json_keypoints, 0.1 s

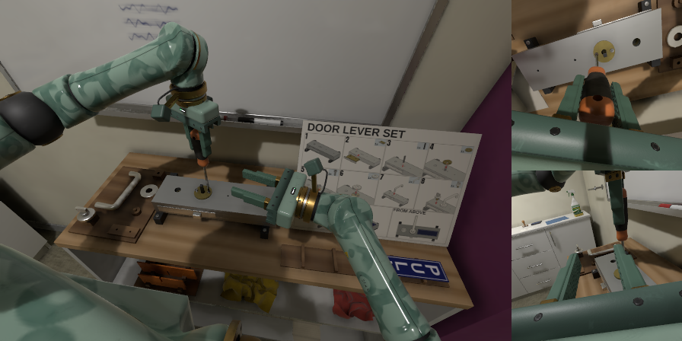R 436 -129 223, 25 97 -1, 97 -25 3, 44. L 519 -11 238, -1 -1 -100, 48 88 -1, 33. Base. Camera 105 -202 584, 72 10 -69, 15 -99 1
{"right": {"points": [406.1, -245.1, 223.5, 405.0, -121.0, 221.8, 466.6, -136.7, 223.8]}, "left": {"points": [519.9, -10.4, 358.4, 531.4, 11.8, 238.1, 505.9, -34.2, 238.7]}, "base": [0.0, 0.0, 0.000]}

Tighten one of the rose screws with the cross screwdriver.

{"right": {"points": [406.1, -245.3, 223.7, 405.2, -121.2, 222.0, 466.7, -136.9, 224.0]}, "left": {"points": [521.0, -11.6, 358.8, 526.9, -6.4, 238.6, 510.0, -17.1, 239.0]}}
